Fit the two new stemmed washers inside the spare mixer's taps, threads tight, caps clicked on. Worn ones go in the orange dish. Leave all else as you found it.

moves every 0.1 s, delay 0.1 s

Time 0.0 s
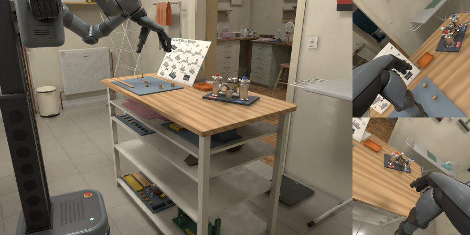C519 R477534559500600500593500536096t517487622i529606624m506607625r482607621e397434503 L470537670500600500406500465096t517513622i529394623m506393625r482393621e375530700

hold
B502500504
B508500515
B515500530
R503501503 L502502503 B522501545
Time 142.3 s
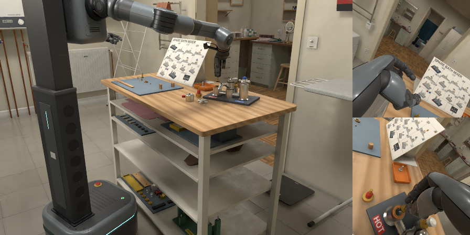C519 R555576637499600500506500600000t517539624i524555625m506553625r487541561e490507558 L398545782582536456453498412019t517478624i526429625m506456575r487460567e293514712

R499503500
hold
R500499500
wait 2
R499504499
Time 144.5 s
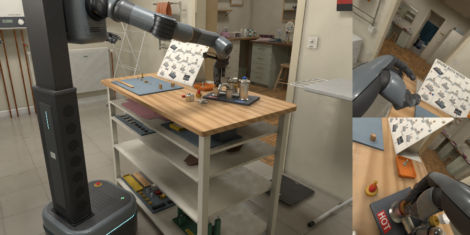C519 R555586636500600500506500600005t517536624i524558625m506556625r487541561e489513560 L396545783582537458454500411019t517478624i526429625m506456575r487460567e293514711

Rt500484500i501515500m500516500r500499504
R500498500t500483500i502516500m500517500r500500503
R500492500t500484500i501515500m500516500e501492497
R498485500r500500501
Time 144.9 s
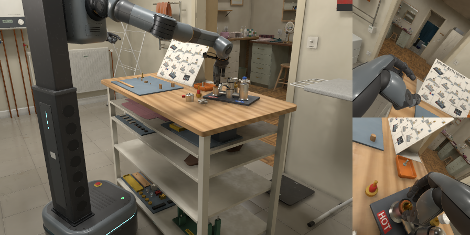C519 R555586636500600500506500600038t517520624i526574625m506574625r487540565e489513559 L396545783582537458454500411019t517478624i526429625m506456575r487460567e293514711

R489481502
R477482505500501500500
R466490507
R460499508
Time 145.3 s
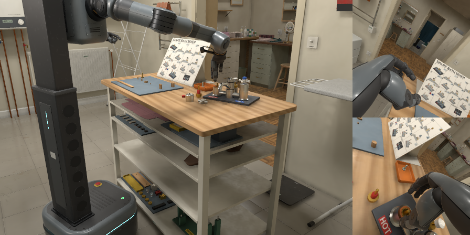C519 R550579637500600500507500600058t517509624i527584625m506584625r487540566e488506555 L397545783582537457454500411019t517478624i526429625m506456575r487460567e293514711

R461507507
R468511506
R480514504
R492514502e500504501
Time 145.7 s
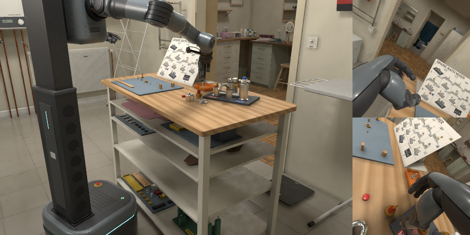C519 R533581640500600500507500600058t517509624i527584625m506584625r487540566e485501549 L396545783582537458454500411019t517478624i526429625m506456575r487460567e293514711

R498510500500500500500
hold
R500500500
hold
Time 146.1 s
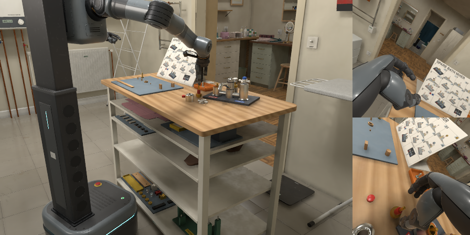C519 R532585641500600500508500600058t517509624i527584625m506584625r487540566e485501549 L397545783582537458454500411019t517478624i526429625m506456575r487460567e293514711

R500500500t500503500i500499500m500497500
R500506500t500505500i500497500m500495500
R500514500m500495500
R499520500t500504500i500496500m500495500
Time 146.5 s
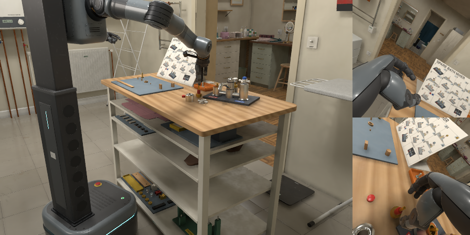C519 R531586641500600500508500600054t517511624i527583625m506582625r487540566e485502549 L396545783582537458454500411019t517478624i526429625m506456575r487460567e293514711

R498524499t500504500i500495500m500495500
R498526499i500495500m500494500
R499525499t500504500i499494500m500494500
R499520500t500504500i499494500m500494500
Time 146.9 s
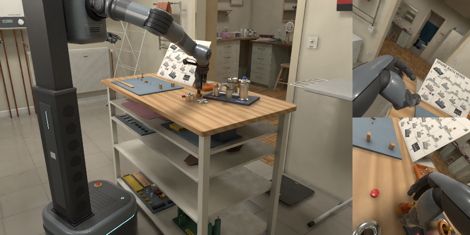C519 R531596640500600500508500600044t517516624i526577625m506575625r487540566e485510551 L396545783582537458454500411019t517478624i526429625m506456575r487460567e293514711

R500515500t500505500i499493500m500494500
R500509499t500505500i499493500m500494500
R500502500t500505500i499493500m500494500
Rt500506500i499493500m500494500
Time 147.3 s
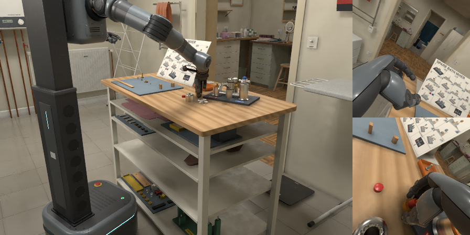C519 R531603640500600500508500600031t517521624i526569625m506568625r487540566e484515552 L396545783582537458454500411019t517478624i526429625m506456575r487460567e293514711

Rt500501499i499493499m500494499
Rt500502499i500497499m500498499
Rt501508498i500496498m500497498
Rt501515497i500496498m500497498r500500497
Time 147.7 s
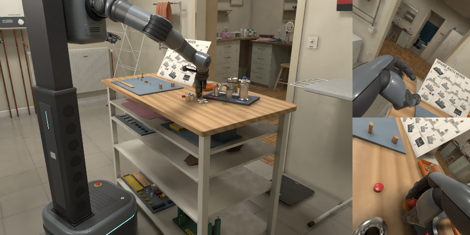C519 R531603640500600500508500600025t516522624i525563625m506563625r487540566e484515552 L396545783582537458454500411019t517478624i526429625m506456575r487460567e293514711

Rt502517496i499493498m500495498
Rt501515497m500494498r500500497
Rr500500497
Rr500500497
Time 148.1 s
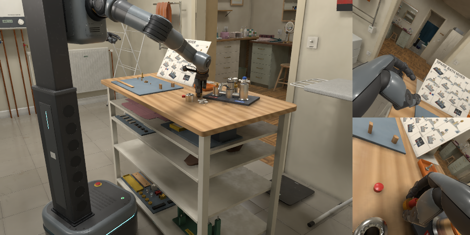C519 R531603640500600500508500600023t517525623i525564625m506564625r487540563e484515552 L396545783582537458454500411019t517478624i526429625m506456575r487460567e293514711

Rr500500497
R500498500
R500491500r500501497
R500483500
